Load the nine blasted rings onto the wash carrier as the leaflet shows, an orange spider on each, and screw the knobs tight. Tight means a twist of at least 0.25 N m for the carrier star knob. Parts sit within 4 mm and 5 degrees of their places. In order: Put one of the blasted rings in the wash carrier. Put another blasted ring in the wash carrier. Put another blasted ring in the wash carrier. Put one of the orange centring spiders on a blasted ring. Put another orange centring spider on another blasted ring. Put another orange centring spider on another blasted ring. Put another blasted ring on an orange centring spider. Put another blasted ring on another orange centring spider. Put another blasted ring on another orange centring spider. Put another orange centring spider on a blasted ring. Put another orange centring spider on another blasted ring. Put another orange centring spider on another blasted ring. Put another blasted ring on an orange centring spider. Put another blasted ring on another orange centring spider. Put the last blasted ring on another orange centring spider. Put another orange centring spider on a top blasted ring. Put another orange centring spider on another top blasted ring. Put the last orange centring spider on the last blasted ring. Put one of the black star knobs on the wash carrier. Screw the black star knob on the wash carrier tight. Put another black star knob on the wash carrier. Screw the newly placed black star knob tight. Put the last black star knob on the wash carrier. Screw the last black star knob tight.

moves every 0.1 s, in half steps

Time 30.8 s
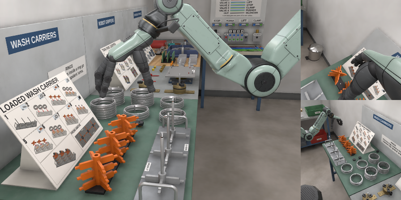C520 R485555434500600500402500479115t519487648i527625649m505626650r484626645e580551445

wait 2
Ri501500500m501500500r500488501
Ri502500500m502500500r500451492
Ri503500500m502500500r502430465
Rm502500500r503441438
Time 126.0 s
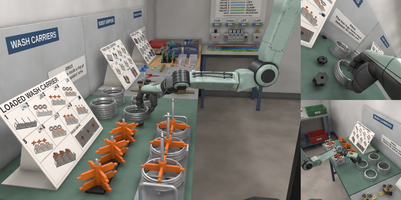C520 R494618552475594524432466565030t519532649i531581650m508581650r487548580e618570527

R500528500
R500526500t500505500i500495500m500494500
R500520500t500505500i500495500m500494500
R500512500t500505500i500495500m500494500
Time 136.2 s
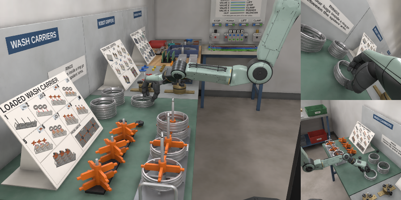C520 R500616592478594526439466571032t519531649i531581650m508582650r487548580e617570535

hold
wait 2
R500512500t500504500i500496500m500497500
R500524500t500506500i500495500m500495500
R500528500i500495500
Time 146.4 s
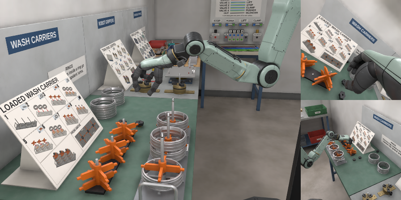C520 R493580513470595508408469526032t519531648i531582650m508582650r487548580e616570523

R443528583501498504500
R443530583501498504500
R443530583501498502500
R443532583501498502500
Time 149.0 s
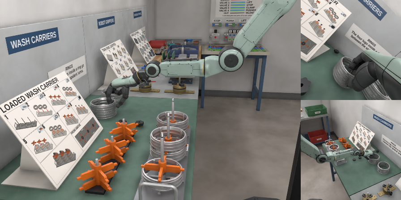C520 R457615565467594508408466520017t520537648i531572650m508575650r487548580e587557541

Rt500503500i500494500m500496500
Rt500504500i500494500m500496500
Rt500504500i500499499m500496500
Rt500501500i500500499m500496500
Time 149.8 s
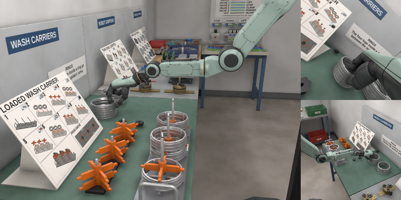C520 R457615565467594508408466520006t520542648i530567650m508568649r487548578e587557541

Rt502525491i498488496m499490495
R500498500i498487495m499489495r500500496
R500494500
R500486500r500500497
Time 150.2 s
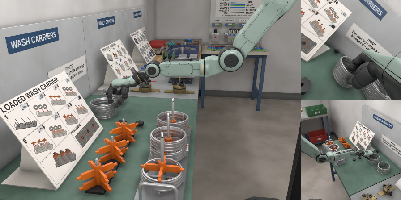C520 R457614565467594507408466520004t520544648i532567650m508569650r487548574e587557541

R500470500m499488494r500501497
R502458496
R510454480t503520492i496486494m499487493r500501497
R518456461
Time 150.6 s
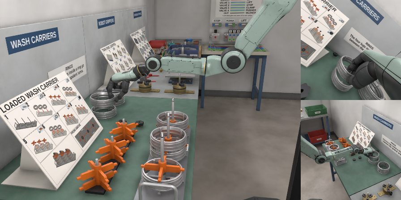C520 R458606562467594507408466520002t520546647i531567650m508569650r487550570e589558539

R529456438r500501497
R539458418
R543460410500502500500
R543464410r500502499
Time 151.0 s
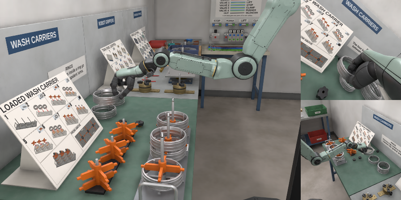C520 R466597544467594508408466521002t520546647i530567650m508568650r487550568e598563533

R541468409
R541470409
R543470407500500500500
R543472407500502500500
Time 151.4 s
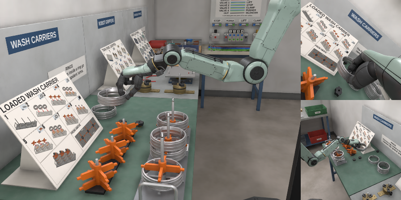C520 R476591524467594508409466522002t520546647i530567650m508568650r487552567e606567526

R543474407
R545474406
R545474406
R543476407500500500500
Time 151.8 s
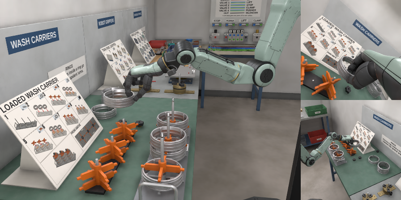C520 R485585504467594508409466523002t520546647i530567650m508568650r487552567e611568521

R543478407
R543478405500502500500t503519493m499487493
R543478405
R543476405
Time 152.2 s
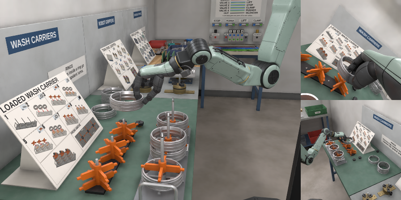C520 R495580484467594509409466524002t520546647i530567650m509568650r487552567e613568515

R543478405
R545480406500500500500
R545482406
R543482405
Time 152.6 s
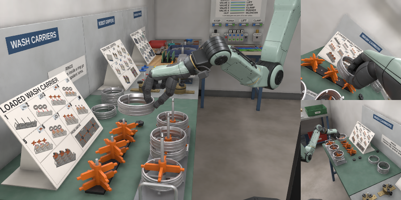C520 R505576463467594509409466524002t520546647i530567650m509568650r487552567e613567507

R543484405500500500500
R545484406500502500500
R545486406
R543488407
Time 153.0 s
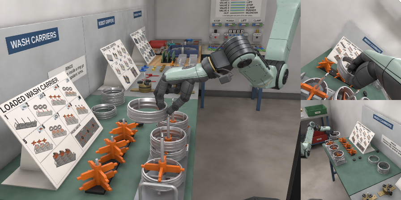C520 R514573442467594510410465525002t520546647i530567650m509568650r487552567e613563496

R541492414
R538498424
R531502439
R522506453
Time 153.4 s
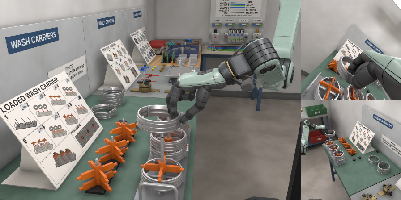C520 R522574426467594510410466525002t520546647i530567650m509568650r487552567e613559486

R514510472500502500500
R508510487i498487495m498486493
R502506496
hold
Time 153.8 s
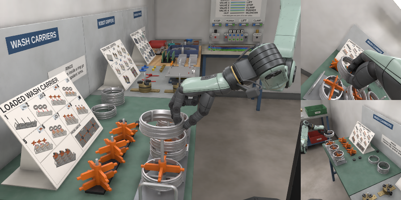C520 R523576423467594510410466526002t520546648i531567650m508568650r487552567e613558484

hold
hold
hold
R500510500499500498500
R500524500498502497500
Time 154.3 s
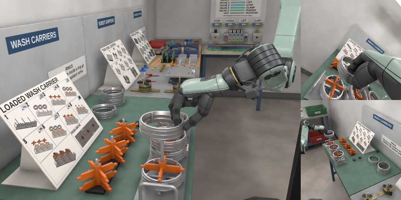C520 R523578423469594509409467526002t520546648i531567650m508568650r487552567e613558484

R500548500500504497500
R498568501500504497500
R500578500
R500576500
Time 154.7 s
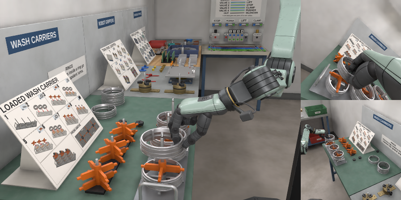C520 R523593423471595510409469528002t520546648i531567650m508567650r487552567e614559485

R501566502
R501552502
R500538500
R500528500
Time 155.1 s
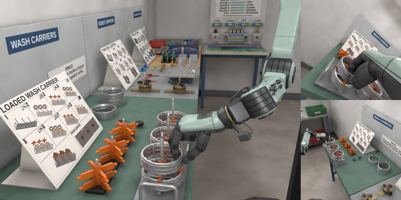C520 R523604423471595510409469528002t520546648i531567650m508567650r487552567e614560486

R502518499
R503514500t504519493m499487492
R501508502
R501504502
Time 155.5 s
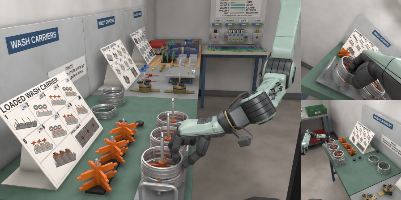C520 R523607423471595510409469528002t520546648i531567650m509567649r487552567e614560486

R500502500
hold
hold
R500502500500500500500t502514495i498490496m498490495
Rt501505499i499496499m499497499
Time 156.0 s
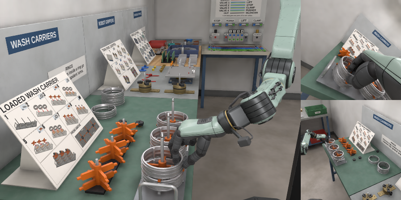C520 R523607423471595510409469528003t520546648i531567650m508567649r487552567e614560486

R498500501t500499500i500501500m501500500
Rm501500500
Rm500500499
R500502500t500499500i500501500m500501499
Rt500497500i500503500m500503499
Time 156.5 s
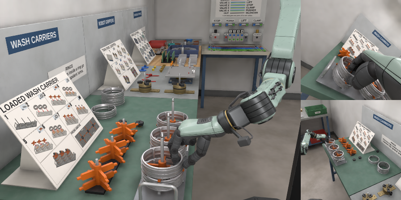C520 R523607423471595510409469528007t520544648i531569651m509569649r487552567e614560486

Rt500492500i500509499m500507499r500498504
Rt500489500i500509499m499508500r500497507
Rt500492501i500506500r500497508
Rt500498501i500501500m500502501r500498507
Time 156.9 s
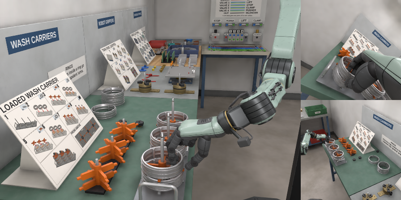C520 R523607423471595510409469528025t520534648i531578650m508577649r487549574e614560486

R500490500m500500501r500499505
R500480500r500500504
R501462502
R501444502
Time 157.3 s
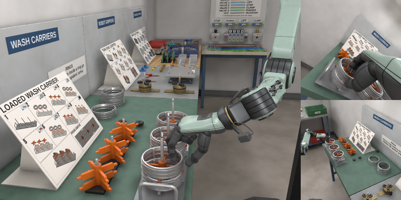C520 R523603423471595510409469528024t520535649i531578650m508578650r487548579e614560486

R500434500
R500432500
R500440500
R499454498
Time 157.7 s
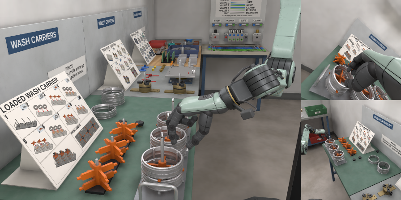C520 R523588423471595509409469528024t520535649i531578650m508578650r487548580e614559485

R499468498
R500480500
R501492502
hold
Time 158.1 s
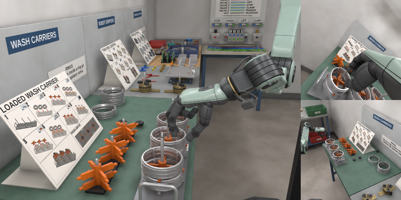C520 R523584423471595510409469528024t520535649i531578650m508578650r487548580e613558484

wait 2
Rt499497501i499505502m500498498
Rt499484502i498519503m499485487
Rt499468502i495532502m498475466
Rt500463499i492536498m499480455
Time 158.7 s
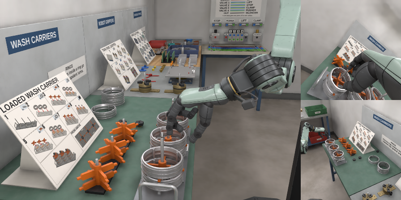C520 R523584423471595510409469528041t519519651i529597653m507561634r487548580e613558484

Rt501468496i494528496m500492461
Ri494515496m501498478
Rm501498491
Rm501500493
